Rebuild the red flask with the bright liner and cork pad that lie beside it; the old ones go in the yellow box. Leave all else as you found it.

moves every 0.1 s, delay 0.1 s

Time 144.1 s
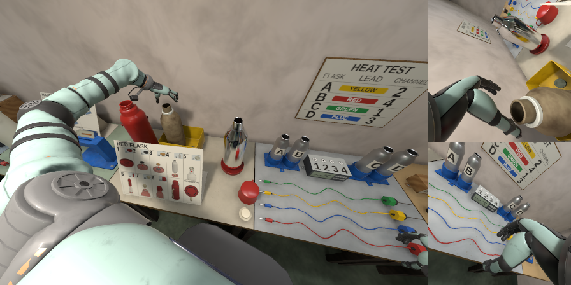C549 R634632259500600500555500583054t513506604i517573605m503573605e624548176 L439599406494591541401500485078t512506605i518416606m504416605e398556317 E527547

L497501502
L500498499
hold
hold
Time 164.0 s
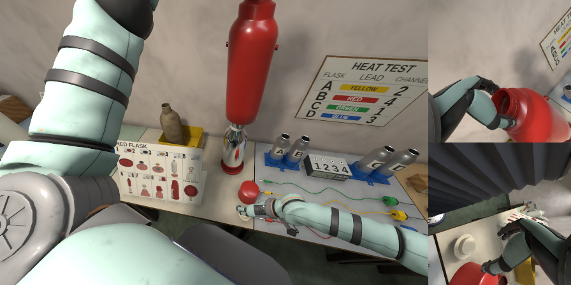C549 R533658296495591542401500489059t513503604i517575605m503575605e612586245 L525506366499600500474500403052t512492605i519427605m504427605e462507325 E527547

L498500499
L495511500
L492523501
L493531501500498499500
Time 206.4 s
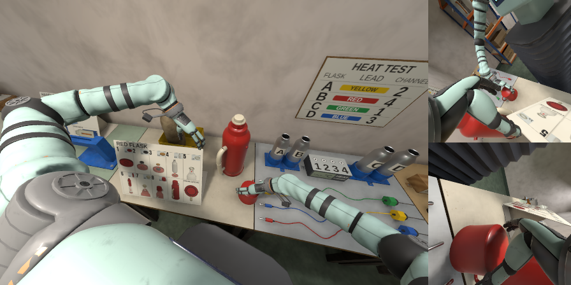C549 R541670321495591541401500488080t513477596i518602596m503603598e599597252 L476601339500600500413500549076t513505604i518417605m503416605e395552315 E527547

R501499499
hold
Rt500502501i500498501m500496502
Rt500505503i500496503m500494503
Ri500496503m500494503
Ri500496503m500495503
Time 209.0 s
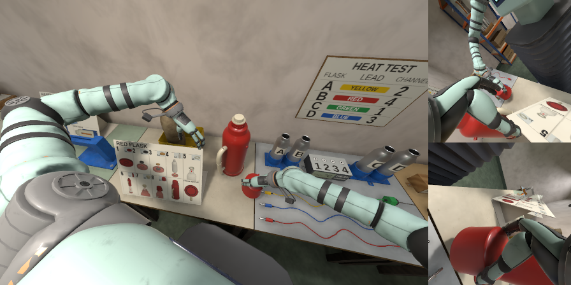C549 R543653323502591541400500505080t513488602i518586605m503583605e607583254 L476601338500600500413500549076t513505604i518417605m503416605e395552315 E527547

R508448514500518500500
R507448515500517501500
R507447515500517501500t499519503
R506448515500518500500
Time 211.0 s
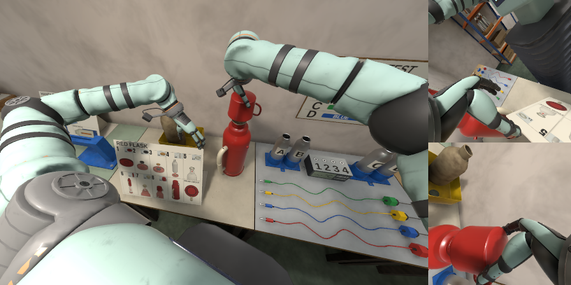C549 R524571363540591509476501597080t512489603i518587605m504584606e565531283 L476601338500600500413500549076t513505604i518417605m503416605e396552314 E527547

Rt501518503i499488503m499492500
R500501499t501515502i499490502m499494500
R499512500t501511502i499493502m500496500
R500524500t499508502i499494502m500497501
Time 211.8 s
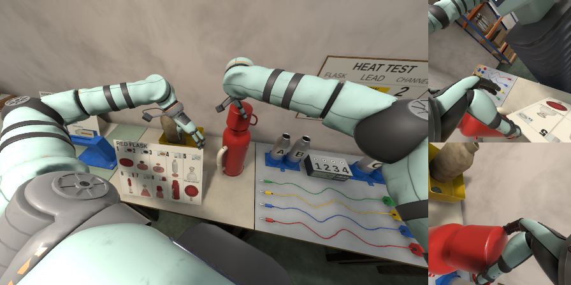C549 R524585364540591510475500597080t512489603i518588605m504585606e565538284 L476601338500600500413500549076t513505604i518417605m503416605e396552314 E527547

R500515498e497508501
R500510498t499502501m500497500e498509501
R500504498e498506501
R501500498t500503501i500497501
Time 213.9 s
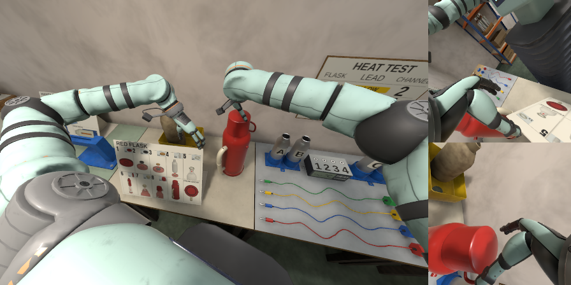C549 R524585364540591510475500597080t513485601i518591604m503594603e565538284 L476601338500600500413500549076t513505604i518417605m503416605e396552314 E527547

Rt500501500i500503498m500499500
Rt500507503i500493502m500493502
Rt500512504i500487502m500488503
Rt500512503i500488501m500489502
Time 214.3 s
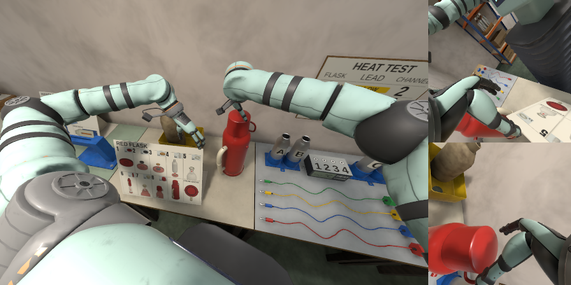C549 R524585364540591510475500597080t513488603i518585606m503590604e565538284 L476601338500600500413500549076t513505604i518417605m503416605e396552314 E527547

Rt500509501i500492499m500490500
Ri500499499m500495500
Rt500504500i500499500m500495500
Rt500505500m500495500
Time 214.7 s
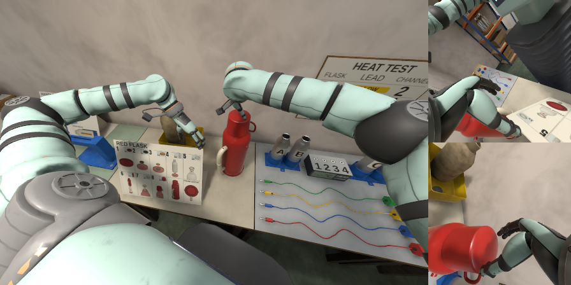C549 R524585364540591510475500597065t513499605i518576605m503579605e565538284 L476601338500600500413500549076t513505604i518417605m503416605e396552314 E527547

Rt500505500i500496500m500498500
Rt501521499i500486499m500494499
Rt500505500i500498500m500498500
Rt500496500i500505500m500500501
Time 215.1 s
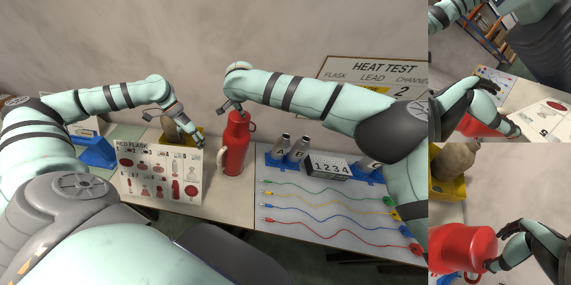C549 R524585364540591510475500597052t513508605i518570605m503575605e565538284 L476601338500600500413500549076t513505604i518417605m503416605e396552314 E527547

R501499498m500502501
R501501498m500501500
R501502498
R500502498
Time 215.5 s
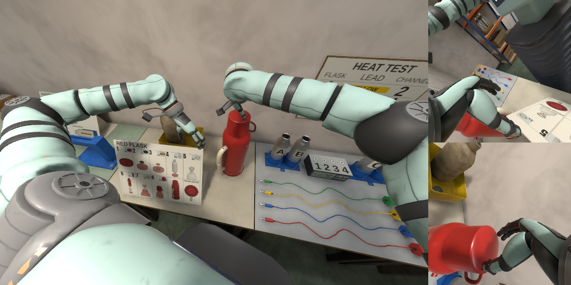C549 R524586364540591510475500597057t513504605i518574605m503575605e565538284 L476601338500600500413500549076t513505604i518417605m503416605e396552314 E527547

R500503498
R501504498
R501506498
R501508498
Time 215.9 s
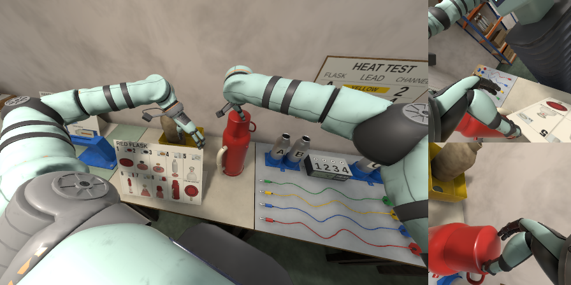C549 R524587364540591511475499597058t513504605i517576605m503575605e565539285 L476601338500600500413500549076t513505604i518417605m503416605e396552315 E527547

R501510499
R502508500i502497500
Rt501505500i502495501m500498500
Rt501507500i502494501m500497500
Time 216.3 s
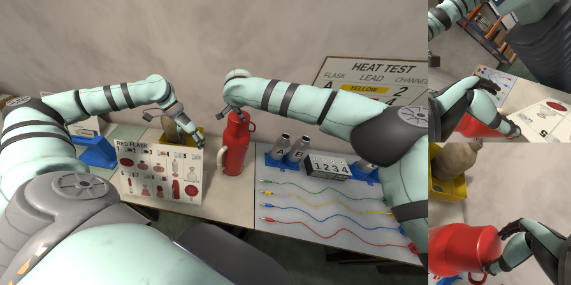C549 R524589364540591512475498597059t512504605i516577605m503575605e565540285 L476601339500600500413500549076t513505604i518417605m503416605e396553316 E527547

hold
hold
hold
R502502500
R502496500t501504500i502495501m500501500
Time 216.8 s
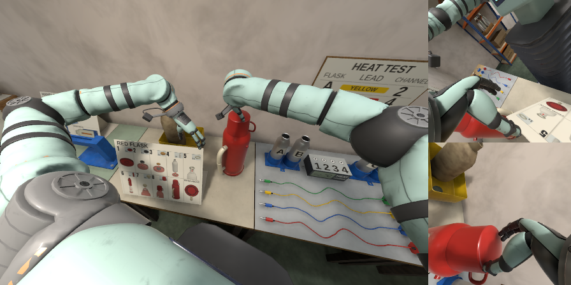C549 R524589364540591512475498597057t511505604i515577605m503572605e565540285 L476601339500600500413500549076t513505604i518417605m503416605e396553316 E527547

R502491499t501503500
R502488498i501497500
R501490497t500497500i501501500m500502500
hold
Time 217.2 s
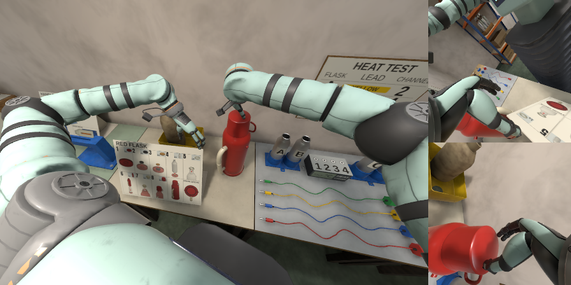C549 R524586363540591510475500597053t512507604i517572606m503573605e565538284 L476601338500600500413500549076t513505604i518417605m503416605e396552314 E527547

R500497497
hold
hold
R501504499
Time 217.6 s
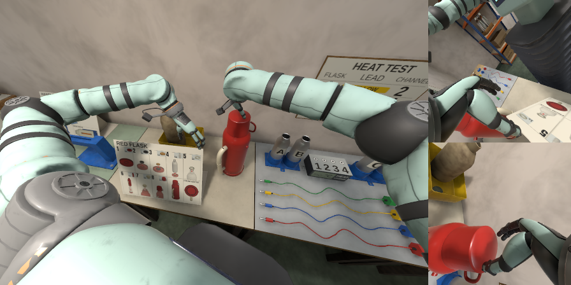C549 R524585364540591510475500597057t512504605i518574606m503574605e565538284 L476601338500600500413500549076t513505604i518417605m503416605e396552315 E527547

R501508498
R500508498
R500507498
R501510498i501500500
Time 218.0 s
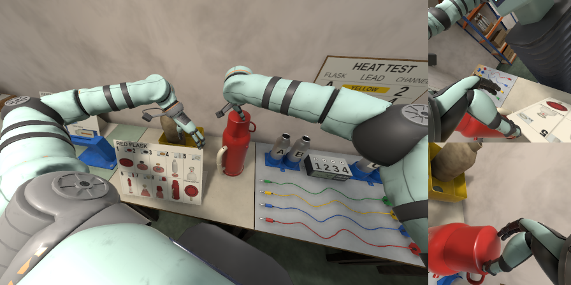C549 R524587364540591511475499597057t512504605i516575605m503574605e565539285 L476601338500600500413500549076t513505604i518417605m503416605e396552315 E527547

R502512499
R502512500
R503512501t503499500i504498500
Ri505498500
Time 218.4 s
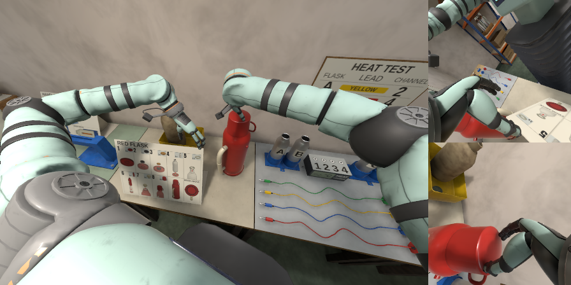C549 R524588365540591512476498597058t510505604i514576605m503574605e565540286 L476601339500600500413500549076t513505604i518417605m503416605e396553316 E527547

Rt504499500i506498501
Rt505500501
Ri506498502
Rt504501501i507496502
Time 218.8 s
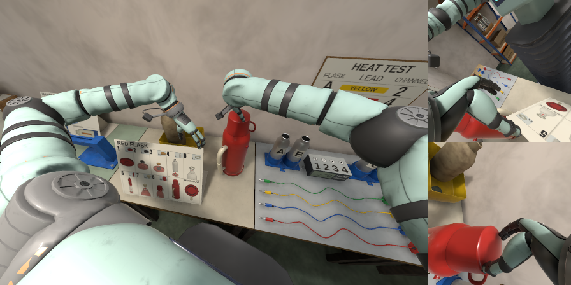C549 R524588365540591513475497597060t512503604i515577604m503574605e565541286 L476601339500600500413500549076t513505604i518417605m503416605e396553316 E527547

hold
R502506501i506495501
R502500501
R502495500t502501500i506495501
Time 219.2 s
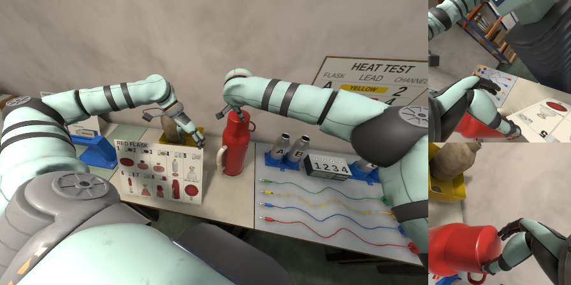C549 R524588365540591513475497597059t514503605i516576605m503574605e565540286 L476601339500600500413500549076t513505604i518417605m503416605e396553316 E527547

R502491499i505496500
R501491497t498501499
Ri498501499
Rt498500500i496503500
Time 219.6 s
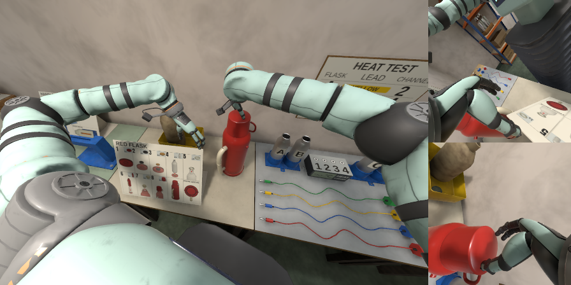C549 R524585363540591510475500597056t515504605i522571606m503574605e565538284 L476601338500600500413500549076t513505604i518417605m503416605e396552314 E527547

Ri496503500
hold
Rt499500500
hold
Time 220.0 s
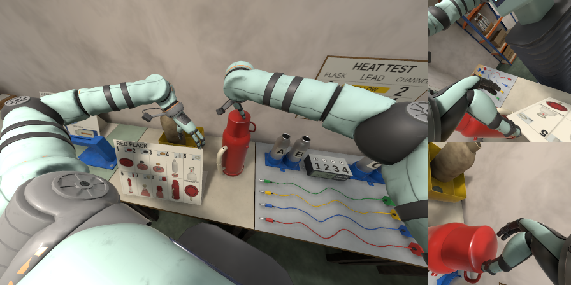C549 R524585364540591510475500597057t513504605i518574606m503574605e565538284 L476601338500600500413500549076t513505604i518417605m503416605e396552315 E527547

hold
R501488497t500497500i500503500m500503500
R503478496t500492500i500509500m500508500
R510473489t500487499i500512499m500513500
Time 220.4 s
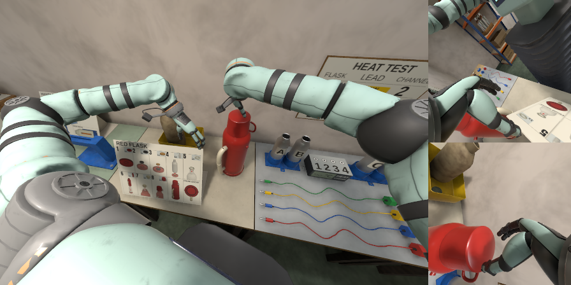C549 R524582363540591510475500597061t513503605i518576606m503576605e566537284 L476601338500600500413500549076t513505604i518417605m503416605e396552314 E527547

R519472481t500484496i500515496m500516498
R528479473t500487495i500512495m500513496
R534488467m500508497
R536495465
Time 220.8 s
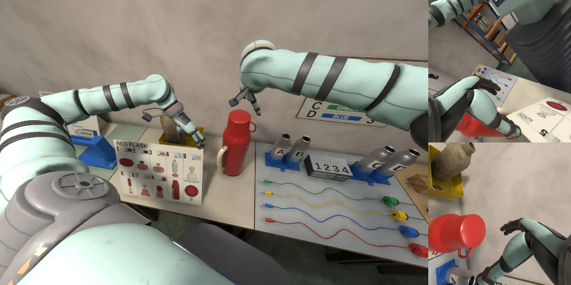C549 R533572355540591511475499597080t513486601i518593602m503593603e577530280 L476601338500600500413500549076t513505604i518417605m503416605e396552314 E527547

R534499467t502498500
R528501471t502499500
R521501478
R512500488t499500499
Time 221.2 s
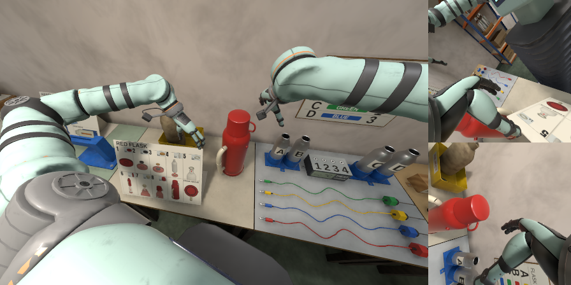C549 R546572342540591511475499597080t514483600i518595601m503595602e594528272 L476601338500600500413500549076t513505604i518417605m503416605e395552315 E527547

R504500495
hold
Rt499500500
hold
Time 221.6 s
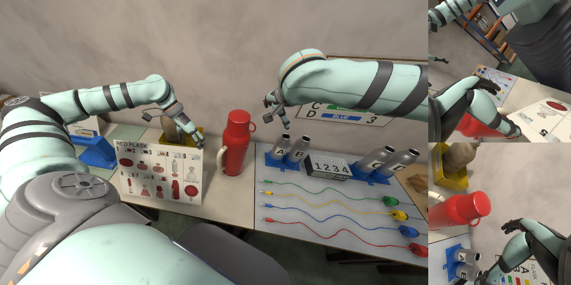C549 R548572340540591510475500597080t513483600i518595601m503595602e597528269 L476601338500600500413500549076t513505604i518417605m503416605e396552314 E527547

hold
hold
hold
hold
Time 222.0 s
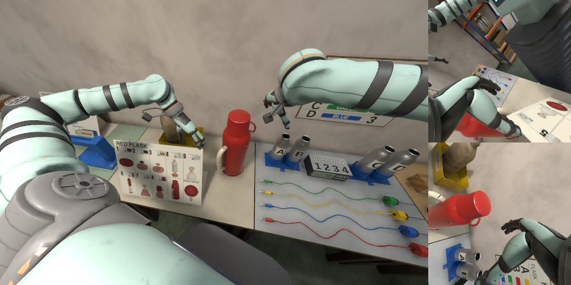C549 R548572340540591510475500597080t513483600i518595601m503595602e597527270 L476601338500600500413500549076t513505604i518417605m503416605e395552315 E527547

hold
hold
hold
hold
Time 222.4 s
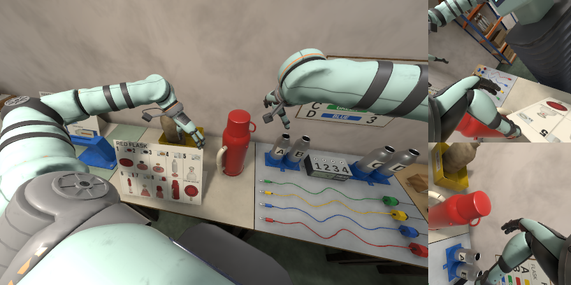C549 R548572340540591510475500597080t513483600i518595601m503595602e597527270 L476601338500600500413500549076t513505604i518417605m503416605e395552314 E527547

done
